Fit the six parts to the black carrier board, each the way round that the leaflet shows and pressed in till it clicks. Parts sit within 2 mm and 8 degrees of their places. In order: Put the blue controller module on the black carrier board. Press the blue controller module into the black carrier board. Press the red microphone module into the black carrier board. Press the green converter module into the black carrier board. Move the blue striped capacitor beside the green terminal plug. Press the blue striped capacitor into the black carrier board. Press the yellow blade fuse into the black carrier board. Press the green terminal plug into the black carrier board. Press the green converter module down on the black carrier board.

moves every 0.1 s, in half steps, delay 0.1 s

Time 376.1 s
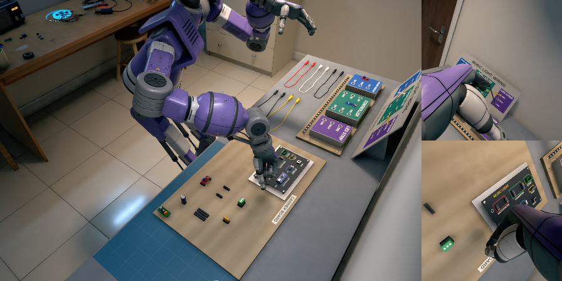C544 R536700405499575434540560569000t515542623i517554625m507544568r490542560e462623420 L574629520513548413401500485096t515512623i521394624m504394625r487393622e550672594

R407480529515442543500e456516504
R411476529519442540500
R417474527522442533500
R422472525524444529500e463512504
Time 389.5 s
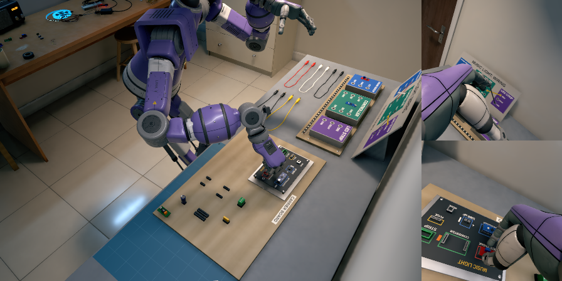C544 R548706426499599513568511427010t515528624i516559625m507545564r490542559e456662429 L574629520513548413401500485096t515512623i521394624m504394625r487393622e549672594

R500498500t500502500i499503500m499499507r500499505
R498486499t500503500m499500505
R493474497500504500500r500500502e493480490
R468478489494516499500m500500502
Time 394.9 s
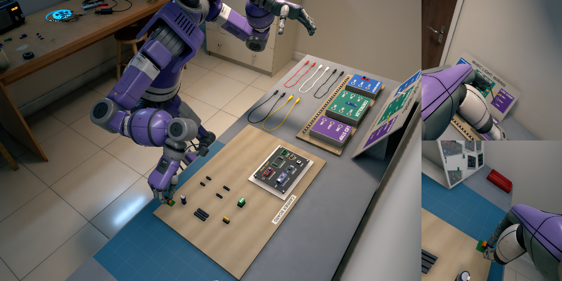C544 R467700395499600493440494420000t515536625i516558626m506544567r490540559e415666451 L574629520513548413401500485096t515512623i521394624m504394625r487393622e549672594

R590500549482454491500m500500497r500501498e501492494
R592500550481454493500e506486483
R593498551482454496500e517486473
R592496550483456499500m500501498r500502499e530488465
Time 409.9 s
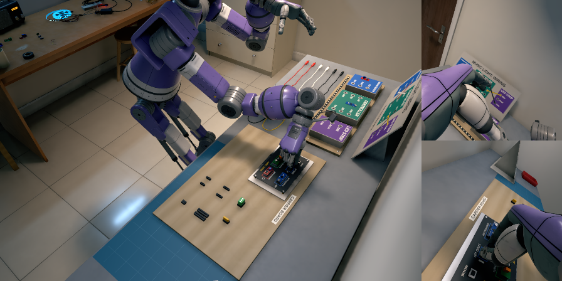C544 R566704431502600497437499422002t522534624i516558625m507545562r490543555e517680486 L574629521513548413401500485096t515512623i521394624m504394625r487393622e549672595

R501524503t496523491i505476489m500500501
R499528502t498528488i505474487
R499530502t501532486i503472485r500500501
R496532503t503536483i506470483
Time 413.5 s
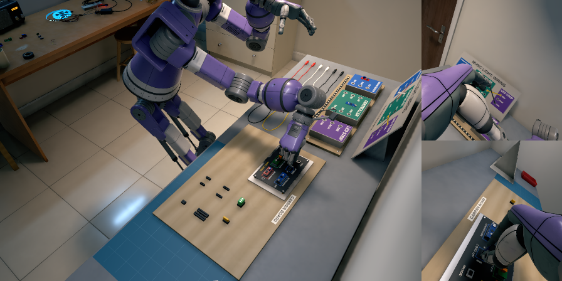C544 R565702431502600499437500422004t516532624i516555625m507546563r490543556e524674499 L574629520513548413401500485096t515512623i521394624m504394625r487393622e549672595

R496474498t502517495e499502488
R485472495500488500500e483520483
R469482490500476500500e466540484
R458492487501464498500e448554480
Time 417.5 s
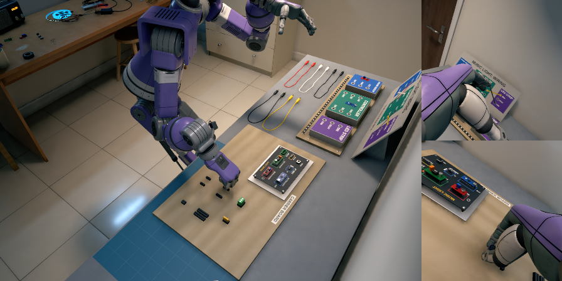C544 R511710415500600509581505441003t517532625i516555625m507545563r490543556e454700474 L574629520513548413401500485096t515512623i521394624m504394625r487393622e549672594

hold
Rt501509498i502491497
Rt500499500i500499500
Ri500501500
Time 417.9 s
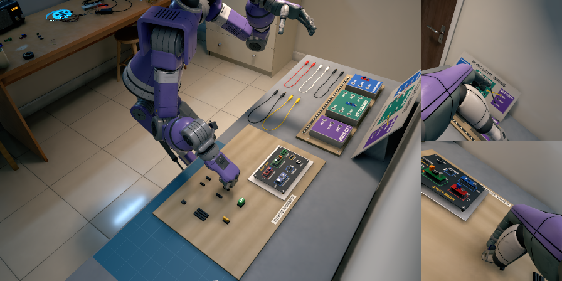C544 R511710415500600509581505441003t517532625i517555625m507545563r490543556e454700474 L574629521513548413401500485096t515512623i521394624m504394625r487393622e549672594

Rt500498500i499501500
Rt500499500i499502500
R500500500t500498500i499503500
Rt500494499i499510499m500499504r500498504
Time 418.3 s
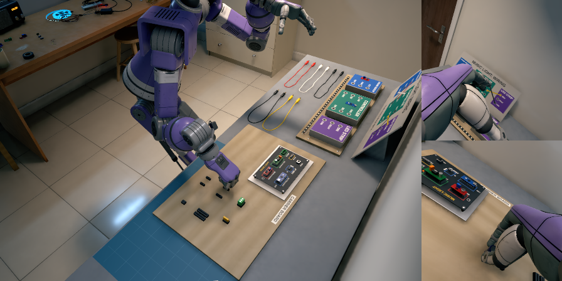C544 R511710415500600509581505441007t516529625i516557626m507545563r490543556e454700474 L574629520513548413401500485096t515512623i521394624m504394625r487393622e549672594

Rt499495500i499509500r500497506
Rt499498500m499499508r500497507
Rt499501500m499500505r500499506
Ri500501500r500500504
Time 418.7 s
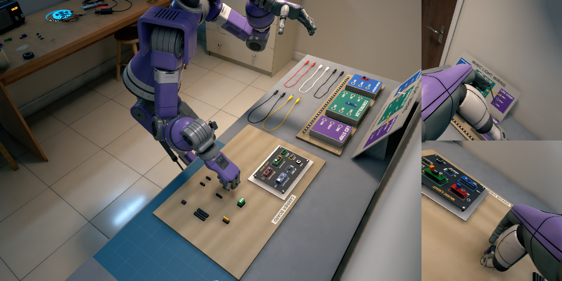C544 R511710415500600509581505441015t516525625i515566625m507543569r490540562e454700474 L574629520513548413401500485096t515512623i521394624m504394625r487393622e549672594

Rm500500502r500500503
Rm500500502
Rm500500502
Rm500500502
Rm500500502
Rm500500502
R498500499497502501500
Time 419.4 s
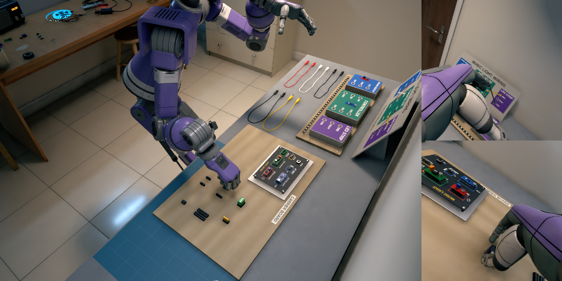C544 R511710415500600509581505441014t515526625i515567625m506543573r490540566e454700474 L574629520513548413401500485096t515512623i521394624m504394625r487393622e549672594

R496498500491508500500
R493498501489510499500
R492498503489508499500
R494498499491506500500
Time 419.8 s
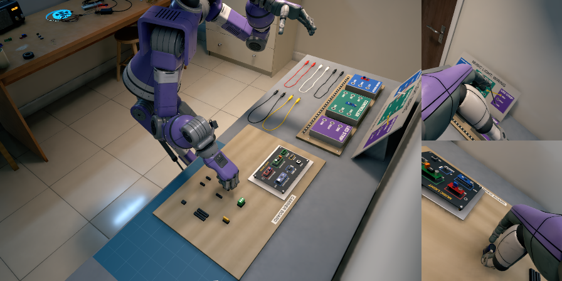C544 R510710415500600503578502437014t515526625i515567625m506543574r490540566e453700476 L574629521513548413401500485096t515512623i521394624m504394625r487393622e549672594

hold
R500500500
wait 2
Rt500506500i500495500
hold
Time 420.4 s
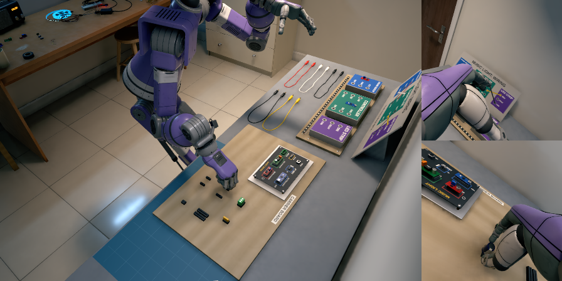C544 R510710415500600500577500436014t515526625i515567625m506543574r490540566e452701478 L574629520513548413401500485096t515512623i521394624m504394625r487393622e549672594

Ri500495500
Rt500505500i501495500
Rt500505500i501495500
Ri501495500
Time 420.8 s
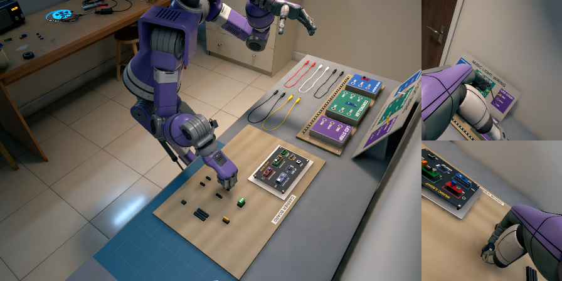C544 R510710415500600500577500436006t515532625i515562626m506543574r490540566e452701478 L574629520513548413401500485096t515512623i521394624m504394625r487393622e549672594

Rt500503499i500496499
Rt500508497i501491497m500500498r500500498
Rt501513495i502487495m500500497r500500497
hold
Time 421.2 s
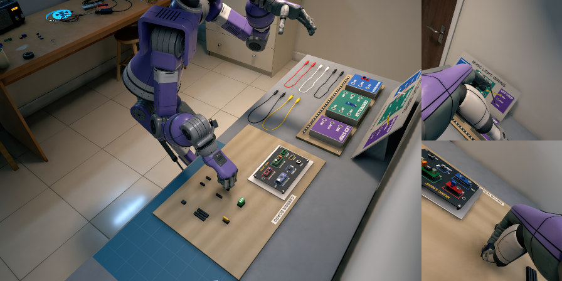C544 R510710415500600500577500436004t515533625i516560626m506543574r490540566e452701478 L574629520513548413401500485096t515512623i521394624m504394625r487393622e549672594

R500492500t501515496i502487496m500500497r500500497
R500478500m500500497r500500497
R505464503499506497500t502514496m500500497
R515454505497514496500i502486495m500500497r500500497e530500488
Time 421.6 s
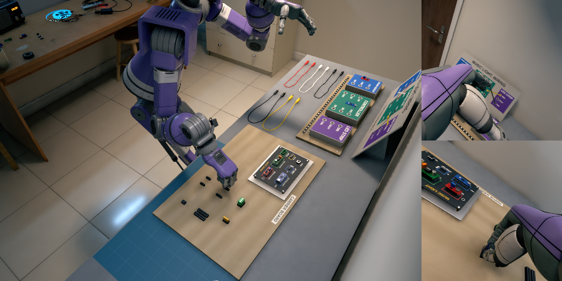C544 R510708415500600500577500436003t515534624i516560626m506544570r490540562e452700477 L574629520513548413401500485096t515512623i521394624m504394625r487393622e549672594

R532458511494526493500e539504503
R549476518491540487500m500500497r500501497e519506520
R558490523487548481500e496506527
R560496524485550475500m500500497r500501498e491506524
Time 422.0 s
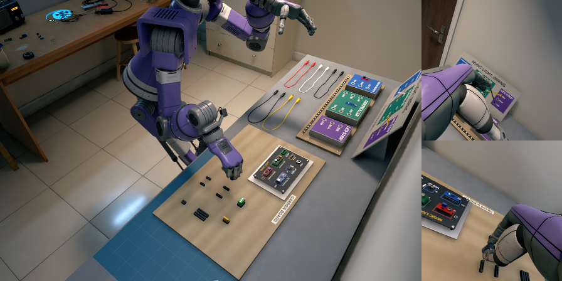C544 R516700417506600495563493422003t515534625i516560626m507544567r490540559e458701478 L574629520513548413401500485096t515512623i521394624m504394625r487393622e549672595

R562496523489550473500e505506518
R562498523492550474500e526504510
R563496521499550479500m500501498r500501499e550502501
R563496521505550485500e571496489
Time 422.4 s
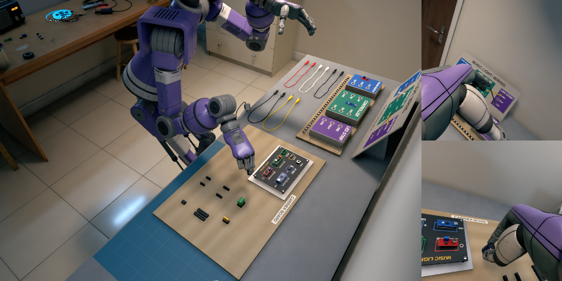C544 R530699421519597482528477407003t515534625i516560626m507544564r490541557e459702481 L574629520513548413401500485096t515512623i521394624m504394625r487393622e549672595

R564496519511550492500e588488477
R565494517514550498500e611480486
R568492516520550505500e632470500
R567494518524550511500
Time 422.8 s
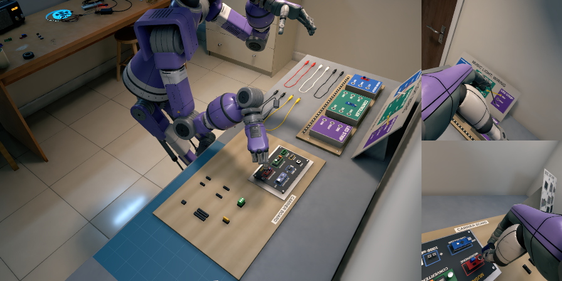C544 R544698425519596481490482402003t515534625i516560626m507545563r490542556e478700478 L574629520513548413401500485096t515512623i521394624m504394625r487393622e549672595

R568492516524552514500e646442533
R566492515524552516500e646424555
R562498518519544516500e623418553
R551504518512536512500e586428534
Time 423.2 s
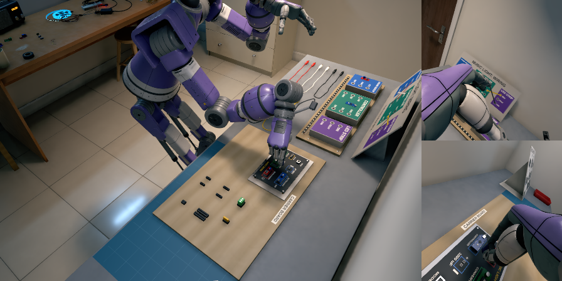C544 R557696429505600494454497411003t515534625i516560626m507545563r490542556e509688485 L574629520513548413401500485096t515512623i521394624m504394625r487393622e549672594

R534514512507524508500e549454514
R515526505503510504500e512488499
R503526499500502500500e494506495
Re493506497
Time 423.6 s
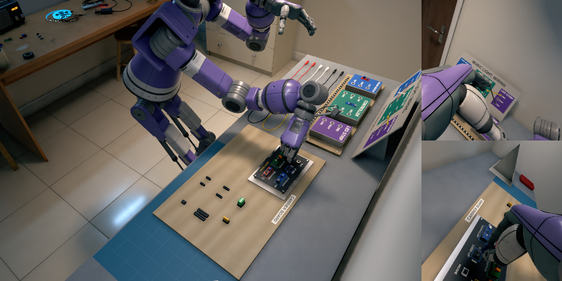C544 R565699432497600500438498421003t515534625i516560626m507545563r490542556e521677489 L574629520513548413401500485096t515512623i521394624m504394625r487393622e549672595

R500504500
hold
hold
Re504498506
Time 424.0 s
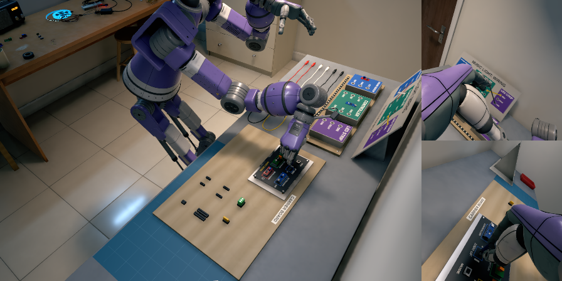C544 R565701432498600500438498421003t515534625i516560626m507545563r490542556e520678489 L574629520513548413401500485096t515512623i521394624m504394625r487393622e549672595

Re511492523
Re517486534
Re518484537
Re515486529
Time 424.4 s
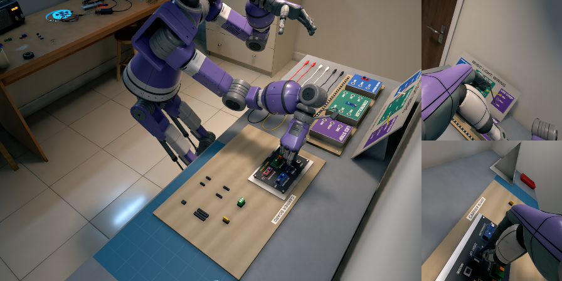C544 R565701432498600500438499421003t515534625i516560626m507545563r490542556e522677493 L574629520513548413401500485096t515512623i521394624m504394625r487393622e549672595

hold
hold
R499502497500504500500
R500504496500508500500t503523491i504478491m500500501r500501501e500500487
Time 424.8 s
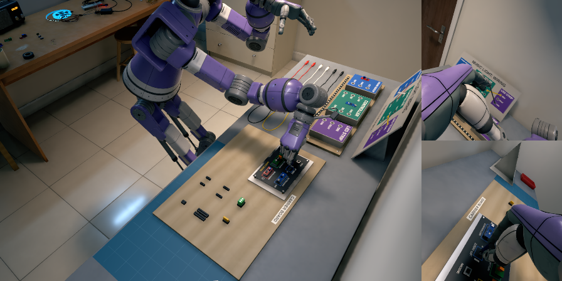C544 R565701432498600500438499421003t515534625i516560626m507545563r490542556e524675497 L574629520513548413401500485096t515512623i521394624m504394625r487393622e549672594

R500506496t505534484i507467483e496504485
Rt505536481i507465480e494506489
Rt505536481i507464480r500500499
R500500500i508464480m500500499
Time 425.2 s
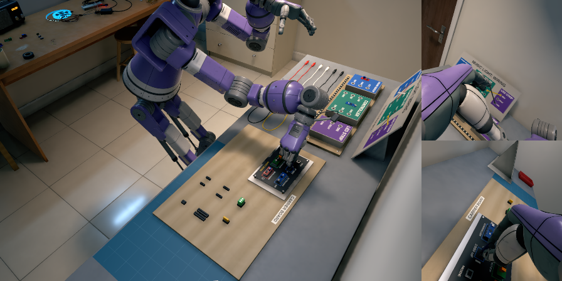C544 R565702431498600500436498423002t515535624i516559626m507545564r490543557e523675494 L574629520513548413401500485096t515512623i521394624m504394625r487393622e549672594

Rt505535482
hold
hold
R501502503497502501500
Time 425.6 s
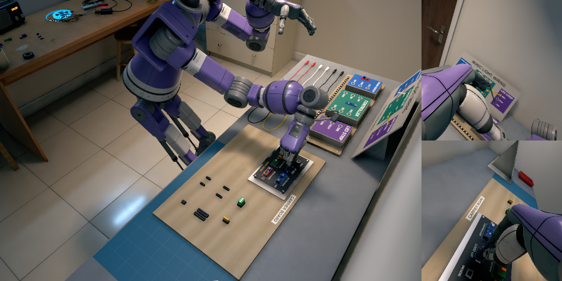C544 R565702431498600500436499423002t515536624i516559626m507545563r490543556e523675494 L574629520513548413401500485096t515512623i521394624m504394625r487393622e549672594

R502504505495502502500e494506495
R503504504495502502500e492508489
R500504500e493508488
R500510500e493506492
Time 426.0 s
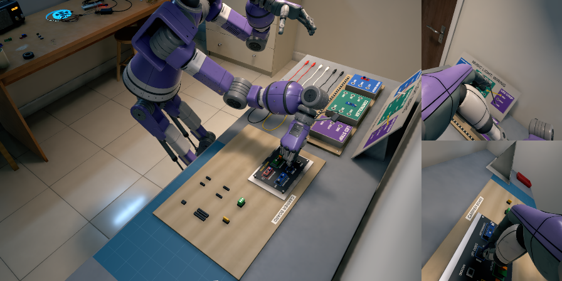C544 R565702432497600497435496424002t516536624i516559626m507545563r490543556e522676493 L574629521513548413401500485096t515512623i521394624m504394625r487393622e549672594

R500512500e493506492
R501516503e491508491
R501520503e491510491
R501524503e490510493
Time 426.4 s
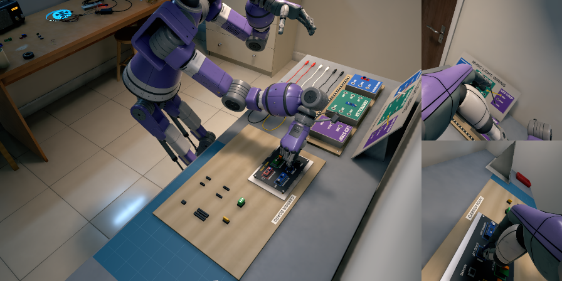C544 R565704432497600496434495425001t516536624i516560626m507545563r490543556e521677491 L574629521513548413401500485096t515512623i521394624m504394625r487393622e549672595

R501528503e490510493
R501530503e490510493
R501532503e490510493
R501530503e490508493
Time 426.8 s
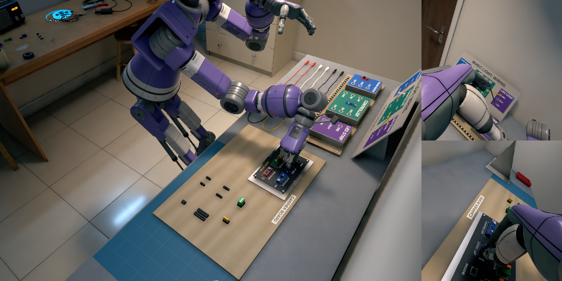C544 R565705432497600495434495425001t515536624i516560626m507545563r490543556e520678489 L574629521513548413401500485096t515512623i521394624m504394625r487393622e549672595

R501528503e490510493
R499524502e492508494
R499518502e494508495
R499514502e496504500
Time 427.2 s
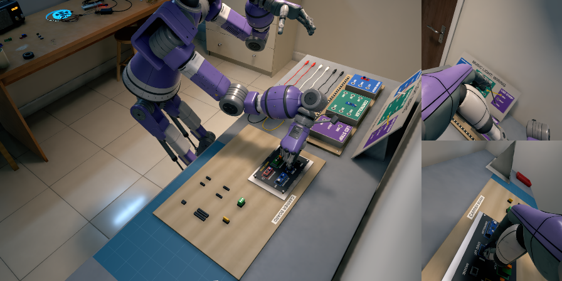C544 R565705432497600495434495425001t515537624i515560626m507545563r490543556e519679487 L574629521513548413401500485096t515512623i521394624m504394625r487393622e549672595

R498510499e498502504
R498504499e501500507
R498500499e501500507
hold
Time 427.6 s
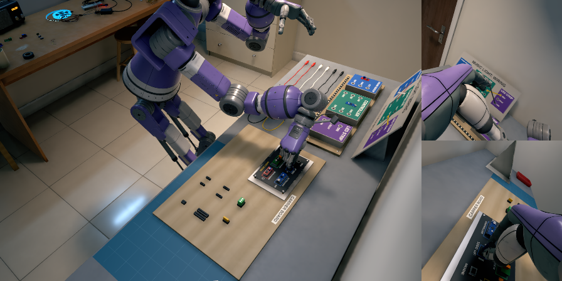C544 R565705432497600496434495425001t516536624i516560626m507545563r490543556e519679487 L574629521513548413401500485096t515512623i521394624m504394625r487393622e549672595

hold
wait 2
Rt501519493i503480492
R500500500t500499500i500499500
Ri500501500
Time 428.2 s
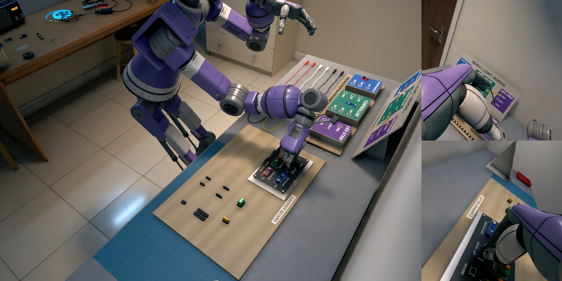C544 R565705432497600497435495425002t516535624i515560626m507545563r490543556e519679487 L574629520513548413401500485096t515512623i521394624m504394625r487393622e549672594

Rt500499500i500502500
Rt500499500i500502500
Rt500498500i499502500
Rt500498499
Ri500501499
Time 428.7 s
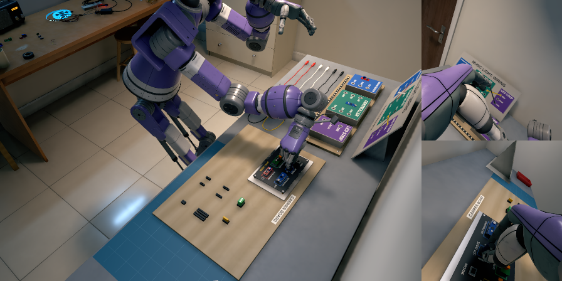C544 R565705432497600497435496424007t516532624i515564626m507545563r490543556e519679487 L574629520513548413401500485096t515512623i521394624m504394625r487393622e549672594

R500496500t500499500i500499499m500499505r500498504
R500486500m500499504r500497506e506494507
R497476496i500499500m500499508r500497507e510490511
R493466492r500499506e511490510
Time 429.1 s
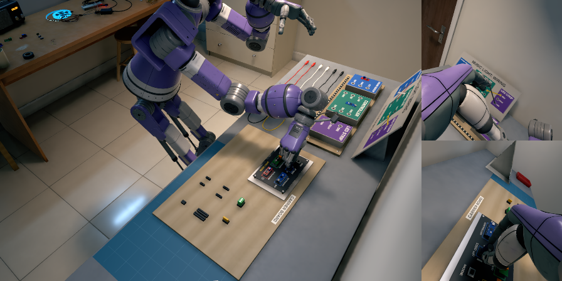C544 R565703432497600497435496424008t515531624i515563625m507544566r490540560e520678488 L574629520513548413401500485096t515512623i521394624m504394625r487393622e549672594

R486468487r500500504e506494505
R481476484m499500502r500501503e502498501
R484486486m499500502
R492494494
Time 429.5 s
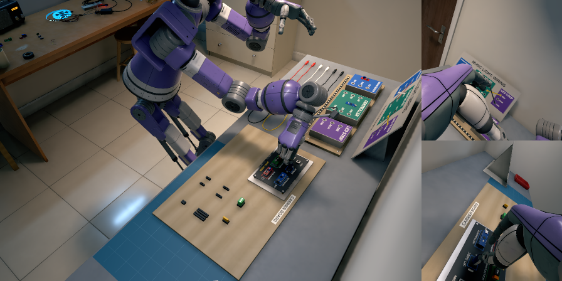C544 R562697429497600497435496424007t515531624i515563625m506543571r490540565e521677489 L574629520513548413401500485096t515512623i521394624m504394625r487393622e549672595

Rm500500502
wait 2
Rt499499501i500502501m500501502
Rt499490502i500513502m499501512
Rt499475502i503527502m498512533
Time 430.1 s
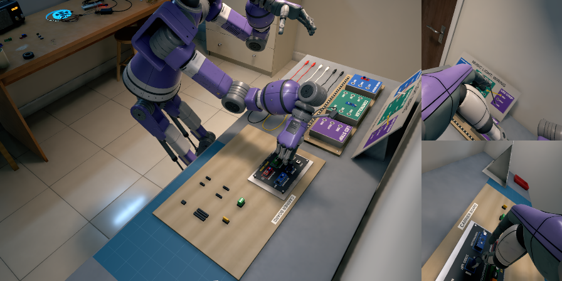C544 R561696429497600497435496424009t515530625i515564626m506543574r490541566e521677489 L574629520513548413401500485096t515512623i521394624m504394625r487393622e549672595

Rt500464499i506532500m498541547
Rt501466497i505528497m499555540
Ri506518496m502551519
Rm502529503
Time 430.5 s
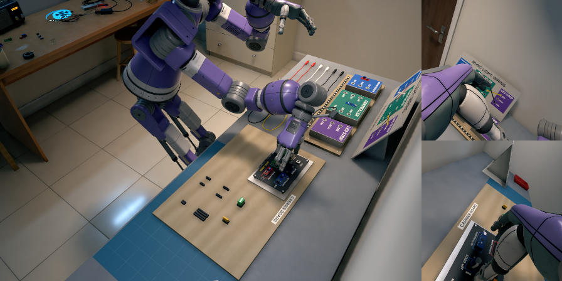C544 R561696429497600497435496424084t515494625i520599626m504586625r490541566e521677489 L574629520513548413401500485096t515512623i521394624m504394625r487393622e549672595

Rt500497499m502513499
hold
hold
hold
hold
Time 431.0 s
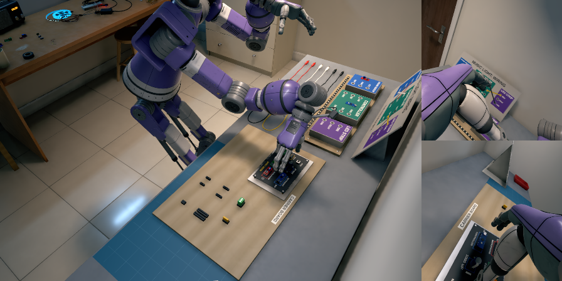C544 R561696429497600497435496424096t515488623i524605624m506607625r490541566e521677489 L574629520513548413401500485096t515512623i521394624m504394625r487393622e549672595

R492490494t500507502i500494502m500498500
R481484484497500496500t500513502i500487502m500492500
R461492466491500491500t500516501i500484501m500488500e468530483
R439506451486498487500m500488500e444550474
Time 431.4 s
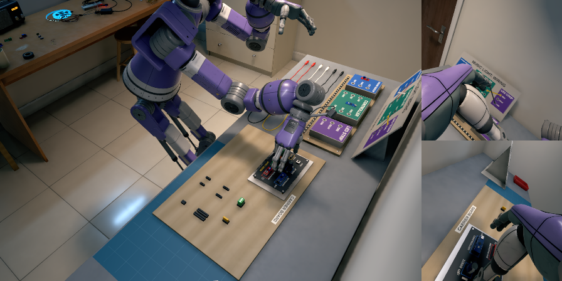C544 R559694426499600495435496424088t515496625i523597626m506602625r490541566e520678488 L574629521513548413401500485096t515512623i521394624m504394625r487393622e549672595

R424514440481498484500t500509500i500491500m500488500e428558479
R416518434480500482500t499511500i500489500m500488500
R415518431483500485500t500515500i500488500m500488500
R415518431488500492500i500489500m500488500
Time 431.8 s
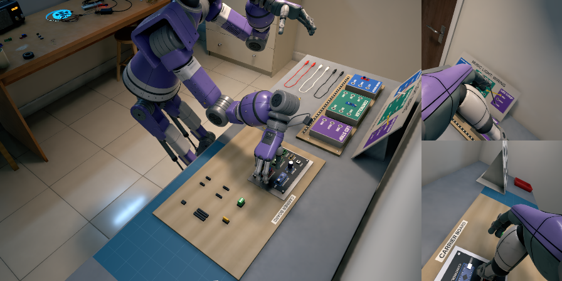C544 R543697413511598482435494425059t515510625i523582626m506586625r490541566e507689484 L574629520513548413401500485096t515512623i521394624m504394625r487393622e549672595

R418516430496500503500t500510500i500488500m500488500
R420516429503498512500t500509500i500488500m500488500
R421518428510498520500t500509500i500488500m500488500
R427516430514500522500t500510500i500494500m500489500
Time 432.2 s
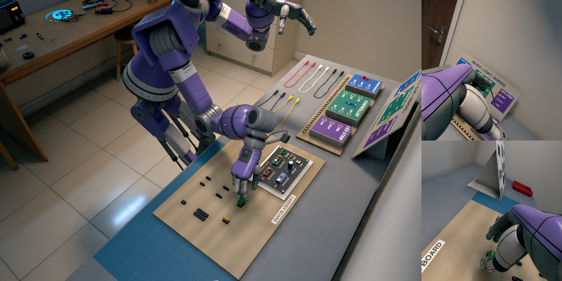C544 R525701398507598481436490424032t515523625i524568626m506572626r490541566e495694477 L574629521513548413401500485096t515512623i521394624m504394625r487393622e549672595

R434512438513500519500t500504500i500496500m500494500e491488454
R444512449510500516500t500504500m500496500e495488469
R463516467506500511500t500505498i500496499m500497499e493494481
R477518478t500502500i500500499m500499500
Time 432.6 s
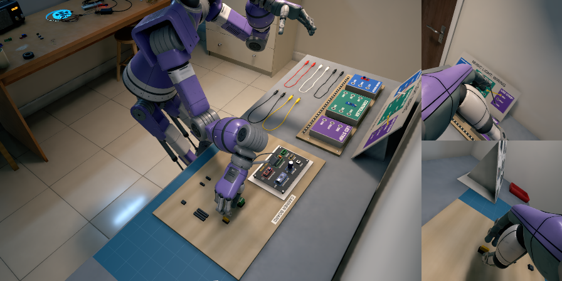C544 R511704386494599490437489423018t515530625i524562626m506563626r490541566e492691468 L574629520513548413401500485096t515512623i521394624m504394625r487393622e549672595

R489514490i500501500
R496504498500500500500
Rt500499500
R502500501
R502502501
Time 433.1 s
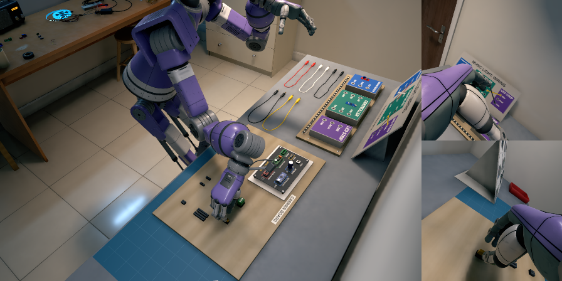C544 R509706384493599491437488423016t515532625i524563626m506563626r490541566e491691466 L574629521513548413401500485096t515512623i521394624m504394625r487393622e549672595

R502506501
R500514500500498500500
R500518500
R499520502
